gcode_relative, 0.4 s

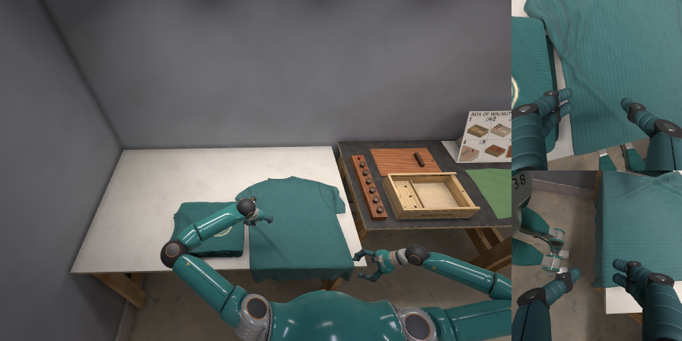R 297 -209 114, 13 59 -80, 98 6 20, 46, tips 0 -32 145, 12 31 146, -12 31 146. L 507 203 131, 27 -23 -93, -12 -97 20, 69, tips 0 44 145, 12 -43 146, -12 -42 146. Base. Camera -100 223 1201, 65 0 -76, -1 -100 -1

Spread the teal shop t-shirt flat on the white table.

T2 G91 G1 X57.1 Y-19.4 Z54.3 A7.9 B-10.1 C5.6 S69.2
